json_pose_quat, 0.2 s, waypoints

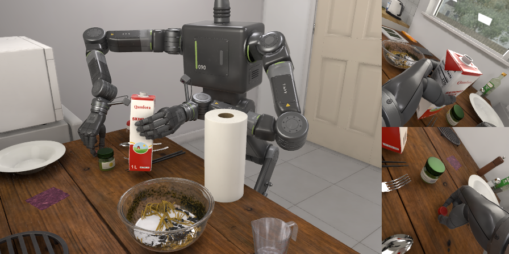R 486 -214 15, 0 0 -100, 96 28 0, 12, tips 15 27 125, 15 63 125, 7 45 63, -10 43 56, -22 42 51. L 480 11 170, 66 -70 -26, -75 -63 -21, 61, tips 15 -7 124, 20 -84 126, 4 -84 125, -13 -82 121, -28 -81 109. Camera 1149 698 527, -75 -56 -36, -60 80 -1
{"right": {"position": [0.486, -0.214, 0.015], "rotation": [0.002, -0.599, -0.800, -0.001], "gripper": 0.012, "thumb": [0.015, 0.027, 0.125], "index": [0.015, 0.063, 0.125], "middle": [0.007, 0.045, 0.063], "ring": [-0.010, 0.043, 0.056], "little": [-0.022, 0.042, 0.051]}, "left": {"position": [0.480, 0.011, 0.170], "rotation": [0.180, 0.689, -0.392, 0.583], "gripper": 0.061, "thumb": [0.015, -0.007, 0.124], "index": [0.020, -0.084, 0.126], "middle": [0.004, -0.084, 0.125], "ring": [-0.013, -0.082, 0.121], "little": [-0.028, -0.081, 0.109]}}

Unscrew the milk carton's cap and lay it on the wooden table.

{"right": {"position": [0.486, -0.215, 0.015], "rotation": [0.003, -0.600, -0.800, 0.001], "gripper": 0.000, "thumb": [0.017, 0.039, 0.121], "index": [0.017, 0.053, 0.122], "ring": [-0.011, 0.043, 0.056], "little": [-0.021, 0.041, 0.052]}, "left": {"position": [0.480, 0.011, 0.171], "rotation": [0.178, 0.690, -0.389, 0.584], "gripper": 0.048, "thumb": [0.018, -0.044, 0.117], "index": [0.021, -0.064, 0.123], "middle": [0.004, -0.073, 0.123], "ring": [-0.013, -0.078, 0.121], "little": [-0.027, -0.079, 0.109]}}
